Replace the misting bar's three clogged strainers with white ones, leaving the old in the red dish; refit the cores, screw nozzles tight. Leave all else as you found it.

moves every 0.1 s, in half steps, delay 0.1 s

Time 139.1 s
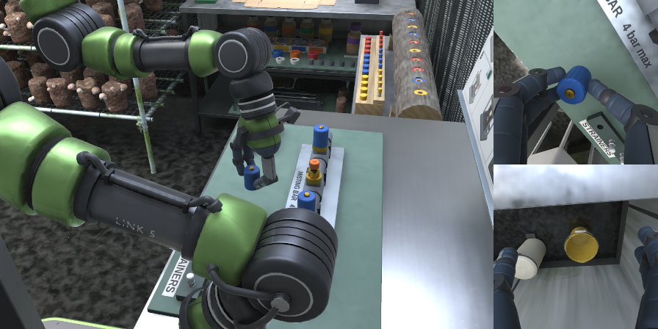C536 R491632325500600500598500479126t500425646i512574647m488574647e430546345 L499629425487596523552526419023t500521645i512481646m488481646e416573460

L496556501t500490497i500507498m500508498
L498536502t500492497i500506498m500506498
L498518502t500497499i500502499m500502499
L500506500500502500500t500501500i500499500m500499500
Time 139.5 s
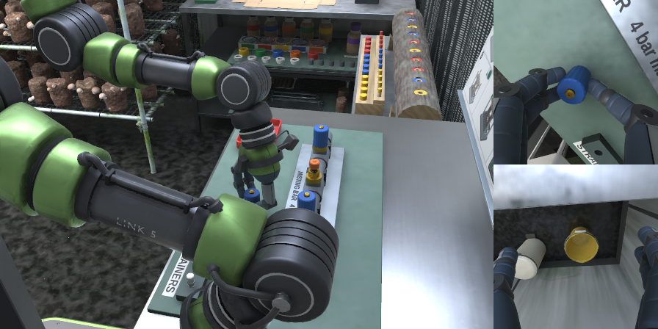C536 R491632325500600500598500479126t500425646i512574647m488574647e430546345 L498643425487596523551527419023t500521645i512481646m488481646e417573460

Lt500502500i500498500m500498500
Lt500504500i500497500m500497500
Lt500504500i500496500m500496500
L498498502t500505500i500495500m500494500
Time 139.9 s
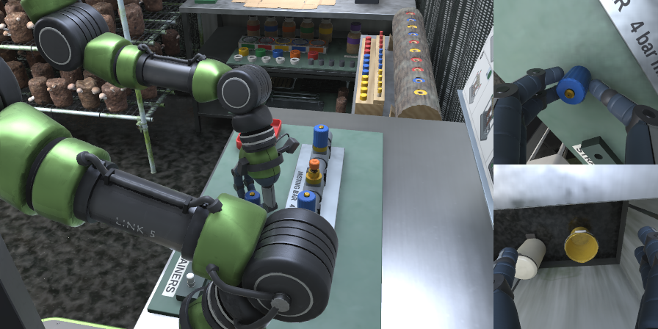C536 R491632325500600500598500479126t500425646i512574647m488574647e430546345 L498644425487596523551527418027t500523645i512479646m488479646e417573459

Lt500503500
Li500497500
L498490502
L498478502
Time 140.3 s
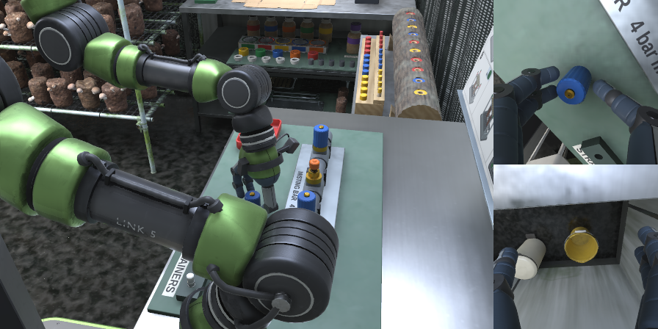C536 R491632325500600500598500479126t500425646i512574647m488574647e430546345 L498644425487596523551527418036t500528645i512474646m488474646e417573460

L500454502
L500424500
L510400502498500500500t500496500i500504500m500504500
L528390505
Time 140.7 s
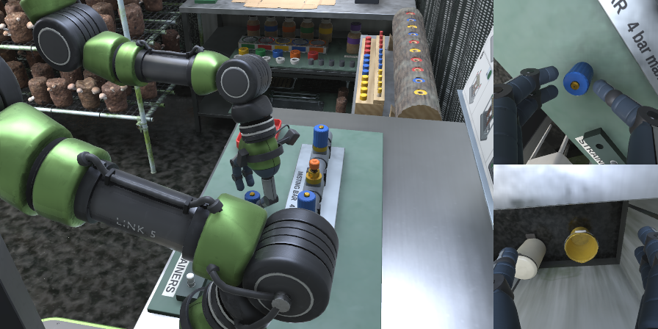C536 R491632325500600500598500479126t500425646i512574647m488574647e430546345 L498638425487596523551527418037t500528645i512473646m488473646e417573460

L557400508492500497500t500496500i500504500m500504500
L587420511483500491500t500499500i500501500m500501500
L607448515474500485500t500497500i500502500m500502500
L613474516472500485500i500502500m500502500
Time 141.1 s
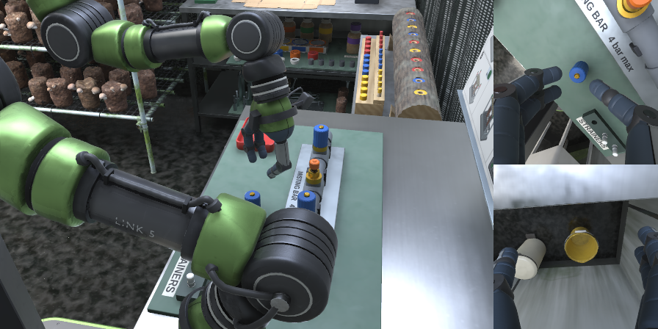C536 R490632325500600500598500479126t500425646i512574647m488574647e430546345 L507621426489598519551522417029t500524645i512477646m488477646e422570459

L599490515476498486500t500497499
L575496513484498489500t500499500
L545498508t500497500i500502500m500502500
L520498503494500497500t500501500i500499500m500499500
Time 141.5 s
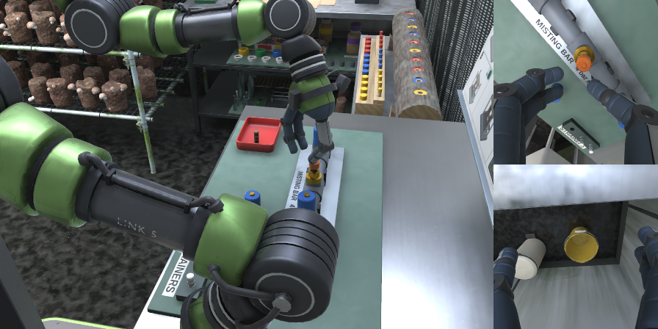C536 R491632325500600500598500479126t500425646i512574647m488574647e430546345 L525618428497600505553506415025t500521645i512479646m488479646e433565461

Lt500497499i500503499m500503499
Lt500502500i500500501m500500501
Lt500501501
Lt500502501i500499501m500499501
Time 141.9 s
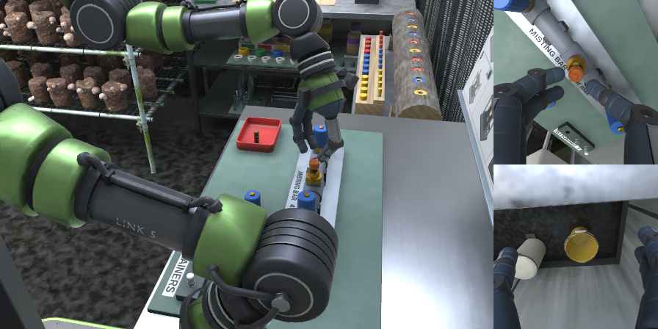C536 R491632325500600500598500479126t500425646i512574647m488574647e430546345 L527618428498600503553504415023t500520645i512480646m488480646e435564462

hold
L498510502
L498520502
L498530502
L498530502t500496500i500505500m500505500
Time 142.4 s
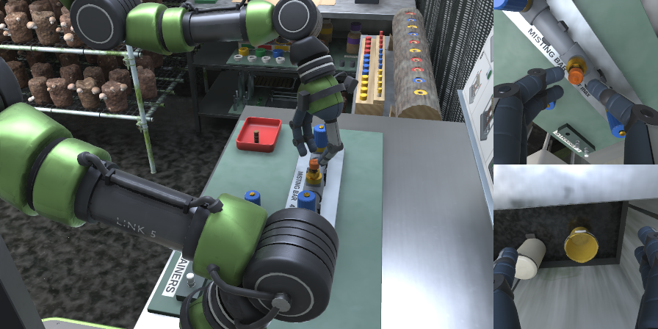C536 R491632325500600500598500479126t500425646i512574647m488574647e430546345 L527620428498600503553504415025t500521645i512479647m488479647e435564462

L498522500t500495500i500506500m500506500
Lt500495500i500506500m500506500
Lt500495500i500506499m500506499
L498498502t500495500i500505500
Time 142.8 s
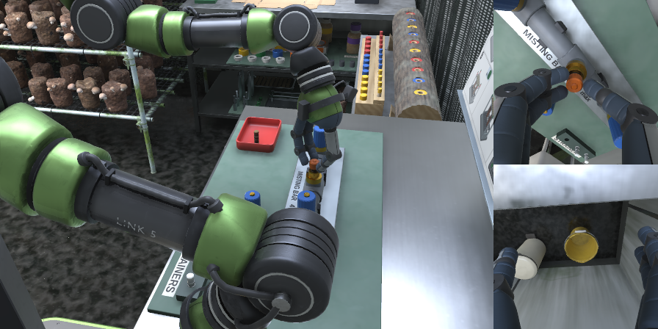C536 R491632325500600500598500479126t500425646i512574647m488574647e430546345 L528624428498600503553504415016t500517645i512484647m488484647e435564461

Lt500498499i500503499
Lt500496498i500503499m500503499
Lt500497498
Lt500495499i500504499m500504499
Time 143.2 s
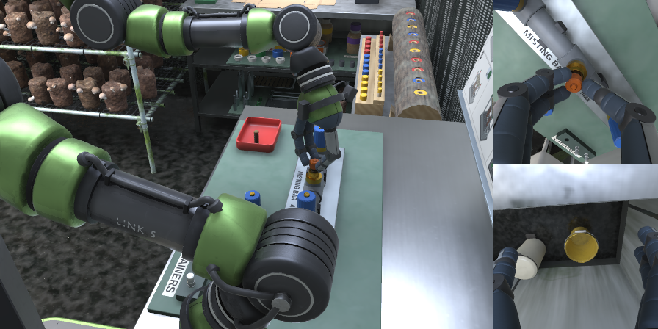C536 R491632325500600500598500479126t500425646i512574647m488574647e430546345 L528624428498600503553503415011t500515645i512487647m488487647e435564462

Lt500496499
hold
L498492502
L498484502
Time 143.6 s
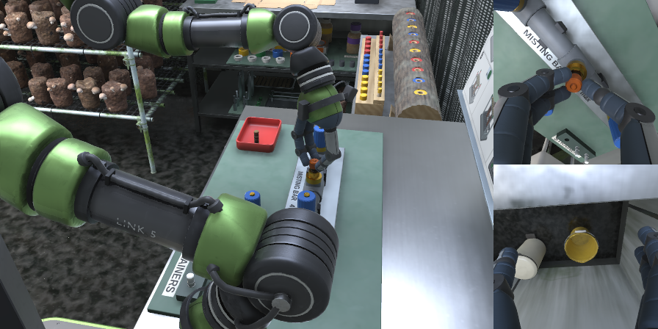C536 R491632325500600500598500479126t500425646i512574647m488574647e430546345 L528624428498600503553504415010t500514645i512487647m488488647e435564462

L491476505
L480474511
L459478523
L434486539
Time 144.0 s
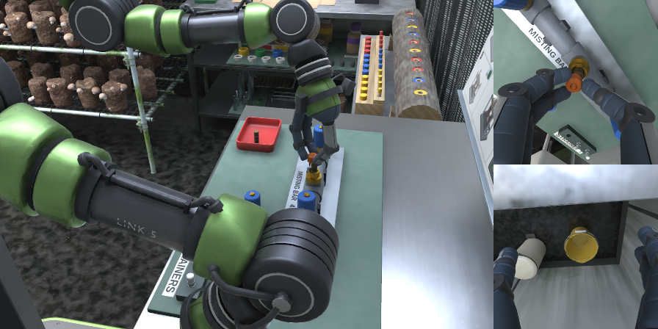C536 R491632325500600500598500479126t500425646i512574647m488574647e430546345 L526620429498600503553503415010t500514645i512487647m488488647e434565462

L411496554
L398506561
L403524558
L418548549
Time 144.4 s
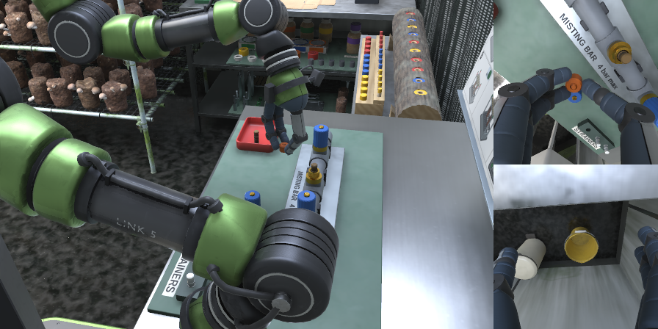C536 R491632325500600500598500479126t500425646i512574647m488574647e430546345 L512620437498600503553503415010t500514645i512487647m488488647e421572466

L443576535
L466600518
L484608509
L493598503
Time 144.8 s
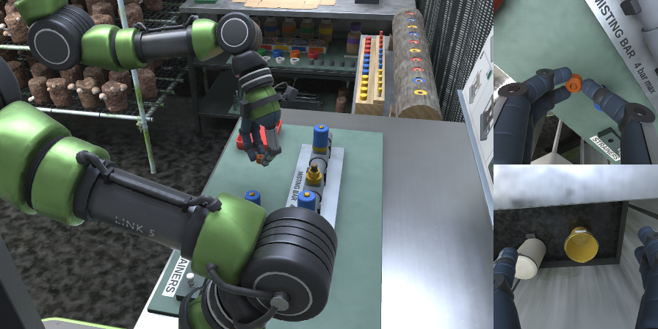C536 R491632325500600500598500479126t500425646i512574647m488574647e430546345 L503633443498600503553503415010t500514645i512487647m488488647e409577470

L498576502
L498550502500500498500
L498528502t500498499i500502499m500502499
Lt500501500i500501500m500501500
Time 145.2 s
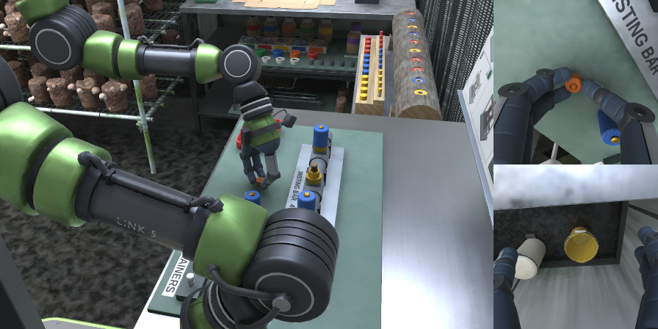C536 R491632325500600500598500479126t500425646i512574647m488574647e430546345 L502646443498600503553504415010t500514645i512487647m488488647e409576470

Lt500502500i500498500m500498500
L498498500500502500500t500503500i500497500m500497500
Lt500504500i500496500m500495500
Lt500506500i500493500m500493500
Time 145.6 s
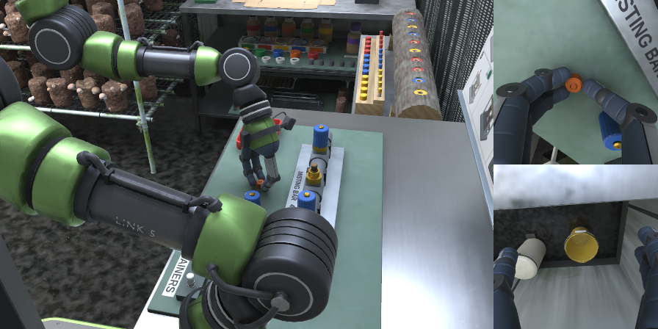C536 R491632325500600500598500479126t500425646i512574647m488574647e430546345 L502647443498600503553503415013t500516645i512486647m488486647e409576470

Lt500505500i500495500
hold
hold
L498486502
L498470500
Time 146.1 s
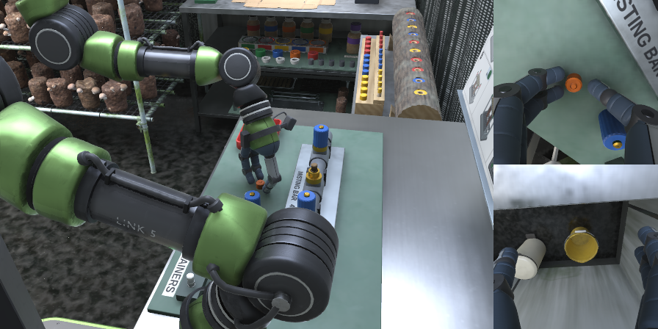C536 R491632325500600500598500479126t500425646i512574647m488574647e430546345 L502647443498600503552504415025t500522645i512480647m488480647e409576470

L500438500t500499500
L505410497t500496500i500503499m500503500
L516390489t500498499m500503499
L532386477t500498500m500503500
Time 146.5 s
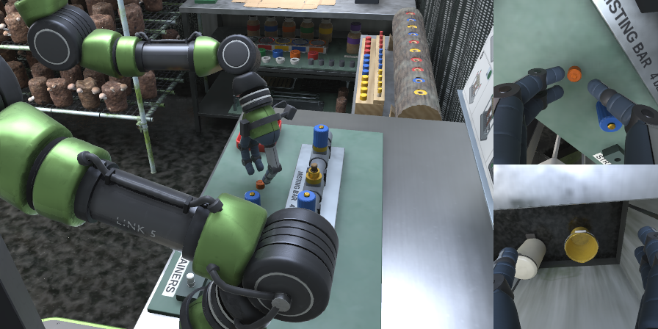C536 R491632325500600500598500479126t500425646i512574647m488574647e430546345 L503639443498600503552503415024t500521645i512480647m488480647e409577470

L558404459t500498500i500502500
L579428445502498502500t500497499i500503499m500503499
L590458437t500499500i500501500m500501500
L592478437i500499500m500499500
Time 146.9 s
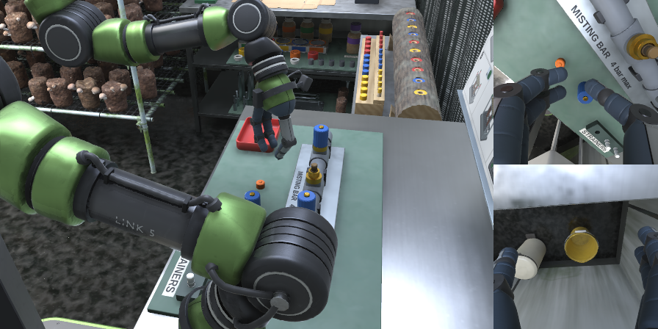C536 R490632325500600500598500479126t500425646i512574647m488574647e430546345 L511622437498600503552504415018t500518645i512483646m488483646e418573467

L572492450502500500500t500501501i500499501
L549496466
L523496482
hold
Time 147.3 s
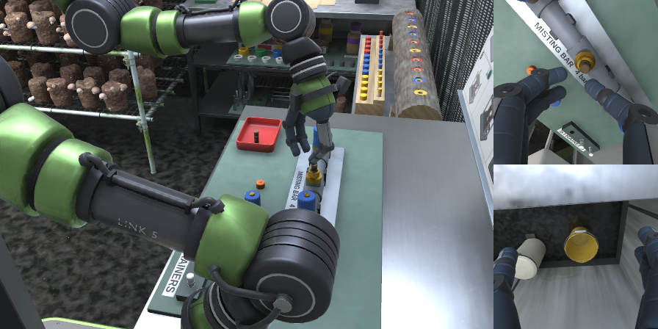C536 R491632325500600500598500479126t500425646i512574647m488574647e430546345 L525620428497600505553506415019t500519645i512483647m488482646e432565462

L500498500
hold
hold
hold
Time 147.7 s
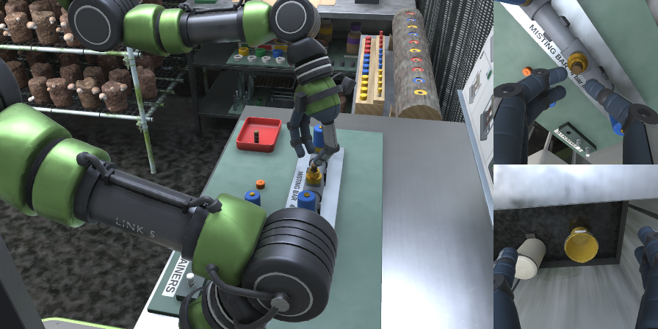C536 R491632325500600500598500479126t500425646i512574647m488574647e430546345 L526619427497600505553505415019t500519645i512483647m488482646e434564461

hold
L498510502
L498524502
L498534502
